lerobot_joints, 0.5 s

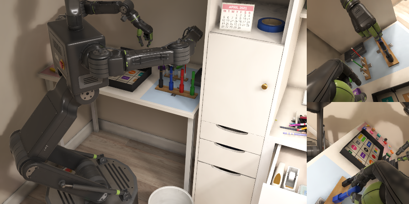R joints 91 18 -98 63 -48 82 91, 490 -33 140, -1 0 -100, -63 77 1, 6, tips 16 36 124, 24 58 125, 7 57 125, -10 43 56, -22 42 51. L joints 84 63 -76 117 85 -62 11, 454 184 194, -1 -1 -100, -71 70 0, 8, tips 15 -30 124, 15 -63 125, 7 -43 74, -9 -40 66, -21 -39 59. Torso joints 353. Base. Camera -402 -1419 1006, 41 73 -55, 87 -49 0
{"right_j1.pos": 91.3, "right_j2.pos": 18.0, "right_j3.pos": -97.8, "right_j4.pos": 63.5, "right_j5.pos": -47.9, "right_j6.pos": 81.8, "right_j7.pos": 91.2, "right_grip.pos": 7, "right_thumb_x.pos": 15.5, "right_thumb_y.pos": 36.5, "right_thumb_z.pos": 123.6, "right_index_x.pos": 23.7, "right_index_y.pos": 58.3, "right_index_z.pos": 124.8, "right_middle_x.pos": 6.7, "right_middle_y.pos": 57.3, "right_middle_z.pos": 124.8, "right_ring_x.pos": -10.0, "right_ring_y.pos": 43.3, "right_ring_z.pos": 55.7, "right_little_x.pos": -22.1, "right_little_y.pos": 42.1, "right_little_z.pos": 50.7, "left_j1.pos": 83.6, "left_j2.pos": 62.6, "left_j3.pos": -76.4, "left_j4.pos": 117.0, "left_j5.pos": 85.0, "left_j6.pos": -61.7, "left_j7.pos": 10.7, "left_grip.pos": 8, "left_thumb_x.pos": 15.2, "left_thumb_y.pos": -30.5, "left_thumb_z.pos": 124.4, "left_index_x.pos": 15.4, "left_index_y.pos": -63.1, "left_index_z.pos": 125.4, "left_middle_x.pos": 6.7, "left_middle_y.pos": -43.0, "left_middle_z.pos": 73.6, "left_ring_x.pos": -9.5, "left_ring_y.pos": -39.7, "left_ring_z.pos": 65.6, "left_little_x.pos": -21.1, "left_little_y.pos": -38.8, "left_little_z.pos": 59.2, "t1.pos": 352.5, "forward.pos": 0.0, "left.pos": 0.0, "turn_left.pos": 0.0}

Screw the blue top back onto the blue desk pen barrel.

{"right_j1.pos": 91.0, "right_j2.pos": 13.3, "right_j3.pos": -97.5, "right_j4.pos": 56.8, "right_j5.pos": -48.4, "right_j6.pos": 90.0, "right_j7.pos": 81.0, "right_grip.pos": 8, "right_thumb_x.pos": 15.3, "right_thumb_y.pos": 35.2, "right_thumb_z.pos": 123.7, "right_index_x.pos": 23.7, "right_index_y.pos": 60.3, "right_index_z.pos": 124.8, "right_middle_x.pos": 6.5, "right_middle_y.pos": 59.1, "right_middle_z.pos": 124.7, "right_ring_x.pos": -10.2, "right_ring_y.pos": 43.6, "right_ring_z.pos": 55.5, "right_little_x.pos": -21.7, "right_little_y.pos": 42.1, "right_little_z.pos": 50.6, "left_j1.pos": 83.6, "left_j2.pos": 62.6, "left_j3.pos": -76.4, "left_j4.pos": 117.0, "left_j5.pos": 85.0, "left_j6.pos": -61.7, "left_j7.pos": 10.6, "left_grip.pos": 8, "left_thumb_x.pos": 15.1, "left_thumb_y.pos": -30.3, "left_thumb_z.pos": 124.9, "left_index_x.pos": 15.3, "left_index_y.pos": -63.7, "left_index_z.pos": 125.4, "left_middle_x.pos": 6.6, "left_middle_y.pos": -43.1, "left_middle_z.pos": 73.8, "left_ring_x.pos": -9.5, "left_ring_y.pos": -39.8, "left_ring_z.pos": 65.7, "left_little_x.pos": -20.9, "left_little_y.pos": -38.7, "left_little_z.pos": 59.1, "t1.pos": 352.5, "forward.pos": 0.1, "left.pos": 0.1, "turn_left.pos": 0.0}
